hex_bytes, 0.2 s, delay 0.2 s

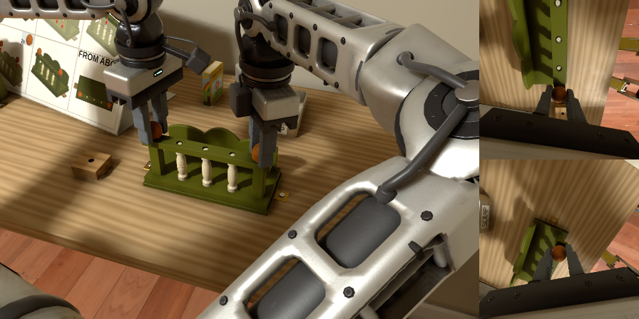R 39 362 465, 0 100 0, 33 0 -95, 26. L -129 364 518, 0 100 0, -52 0 -85, 26. Base. Camera 471, 1 63 78, 100 -2 0

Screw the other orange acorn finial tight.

800800800800800800FFD7FF80080080481CD99FFF800800800
